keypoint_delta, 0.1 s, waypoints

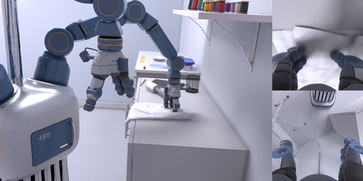R -58 215 646, 0 100 0, 55 0 84, 115, tips 0 -72 116, 15 70 117, -15 70 117. L 198 461 1257, 1 100 -3, 21 -3 -98, 57, tips 0 41 116, 15 -39 117, -15 -39 117. Camera 1336, 1 29 96, 100 -5 0

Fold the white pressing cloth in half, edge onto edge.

R500500500 L515504487497502513499497504t500500500i500500500m500500500
